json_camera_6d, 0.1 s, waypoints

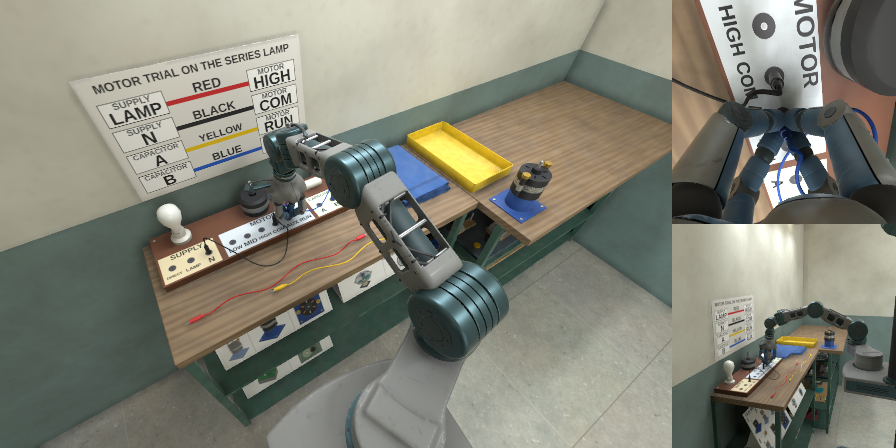R -145 -38 972, -7 58 81, 39 -73 56, 5, tips 0 -11 157, 12 0 156, 0 13 157, -12 0 156. Base. Camera 755, 0 -67 -74
{"arm": {"position": [-0.145, -0.038, 0.972], "rotation": [-0.917, -0.359, 0.175, 0.392, -0.733, 0.556], "gripper": 0.005, "thumb": [0.000, -0.011, 0.157], "index": [0.012, 0.000, 0.156], "middle": [0.000, 0.013, 0.157], "ring": [-0.012, 0.000, 0.156]}, "base": [0.000, 0.000, 0.000]}

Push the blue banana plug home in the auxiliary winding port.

{"arm": {"position": [-0.144, -0.039, 0.972], "rotation": [-0.917, -0.359, 0.174, 0.393, -0.733, 0.555], "gripper": 0.000, "thumb": [0.000, 0.010, 0.144], "index": [-0.017, 0.000, 0.136], "middle": [0.000, -0.018, 0.136], "ring": [0.017, 0.000, 0.136]}, "base": [0.000, 0.000, 0.000]}
